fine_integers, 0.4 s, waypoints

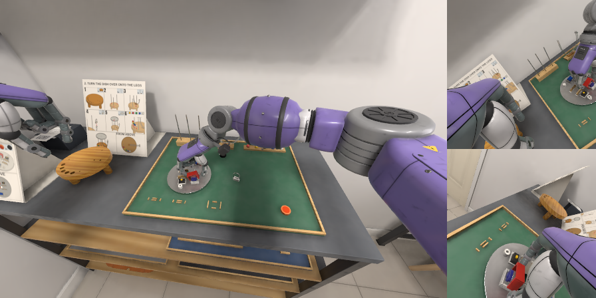R 524 100 48, 2 0 -100, -1 100 0, 27, tips 15 17 124, 15 76 125, 6 44 74, -10 41 66. L 421 332 250, 1 0 -100, -99 15 0, 16, tips 15 -25 124, 15 -69 126, 7 -44 74, -10 -40 66. Base. Head 0 39. Camera 186 0 426, 78 0 -63, 0 -100 0
52401,10007,4760,-126,31238,-68,2718,1496,1748,12425,1503,7574,12505,620,4359,7371,-984,4066,6564,42140,33203,25005,-20456,23772,-27,1648,1503,-2464,12443,1514,-6864,12562,666,-4360,7363,-993,-4010,6608,0,0,0,-7,6811

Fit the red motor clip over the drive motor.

52490,10027,5394,-122,31235,-74,2706,1471,1715,12426,1487,7582,12494,628,4367,7390,-986,4065,6589,42134,33210,24998,-20456,23772,-27,1652,1521,-2475,12456,1508,-6839,12561,660,-4361,7332,-991,-4009,6618,-1,-5,1,8,6809
